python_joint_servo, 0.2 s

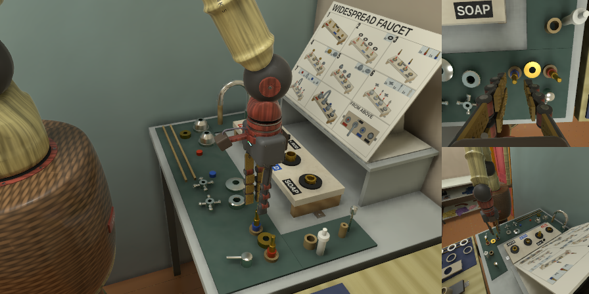R joints 6 16 36 100 0 28 -19, 529 -49 95, 0 0 -100, 23 -97 0, 28. Torso joints 253. Camera 398 -597 599, 8 83 -55, 100 -10 -1
arm.servo_j([0.101, 0.283, 0.624, 1.739, 0.000, 0.495, -0.337])
arm.gripper.move(0.028)
torso.move(0.253)

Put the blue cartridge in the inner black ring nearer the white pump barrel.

arm.servo_j([0.099, 0.304, 0.634, 1.728, -0.001, 0.475, -0.334])
